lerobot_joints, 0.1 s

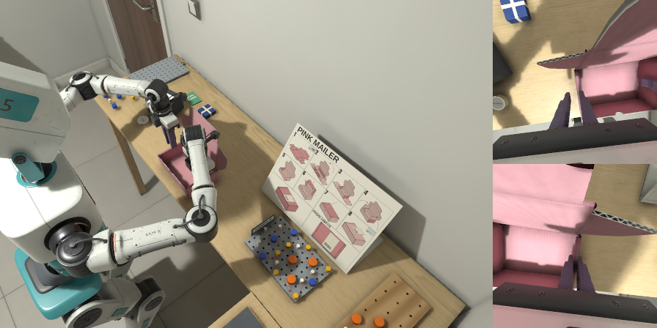R joints 88 27 -83 89 -92 97 -117, 492 -115 40, 1 -2 -100, -3 -100 2, 9. L joints 91 25 -80 86 -90 99 -120, 498 96 77, 1 -3 -100, -3 -100 2, 21. Torso joints 300. Base. Camera 123 -796 1125, 40 47 -79, 76 -65 0
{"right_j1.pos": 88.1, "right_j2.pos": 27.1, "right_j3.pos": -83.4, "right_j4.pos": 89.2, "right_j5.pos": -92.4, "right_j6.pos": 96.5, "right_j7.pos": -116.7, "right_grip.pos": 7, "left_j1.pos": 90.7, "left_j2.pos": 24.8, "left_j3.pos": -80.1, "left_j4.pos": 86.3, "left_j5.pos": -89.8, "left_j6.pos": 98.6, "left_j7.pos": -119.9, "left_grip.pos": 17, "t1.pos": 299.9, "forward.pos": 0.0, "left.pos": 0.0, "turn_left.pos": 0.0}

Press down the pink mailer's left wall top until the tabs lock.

{"right_j1.pos": 88.5, "right_j2.pos": 26.3, "right_j3.pos": -83.8, "right_j4.pos": 88.3, "right_j5.pos": -92.5, "right_j6.pos": 97.3, "right_j7.pos": -116.9, "right_grip.pos": 5, "left_j1.pos": 88.9, "left_j2.pos": 24.2, "left_j3.pos": -82.0, "left_j4.pos": 85.7, "left_j5.pos": -91.4, "left_j6.pos": 97.6, "left_j7.pos": -120.0, "left_grip.pos": 17, "t1.pos": 298.2, "forward.pos": 0.0, "left.pos": -0.1, "turn_left.pos": 0.0}
